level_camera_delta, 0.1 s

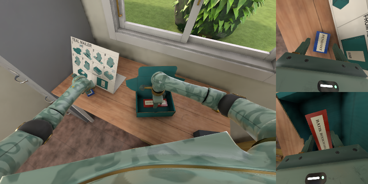R 105 590 315, 0 100 -1, -2 1 100, 54. L -367 630 439, -29 87 41, 82 1 57, 76. Base. Head -10 56. Camera 672, 0 83 55, 100 0 0

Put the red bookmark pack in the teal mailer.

R500534499500500500498 L500518500500501500488 B500500500
